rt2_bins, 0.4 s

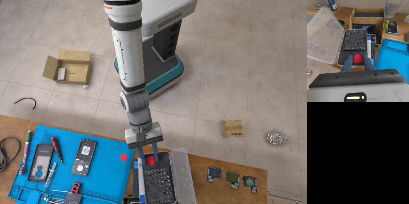R 401 646 902, 25 72 -64, 94 -33 0, 34. Camera 389 642 1514, -17 -25 -95, -83 55 1

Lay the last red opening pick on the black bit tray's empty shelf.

0 159 103 143 128 128 150 170
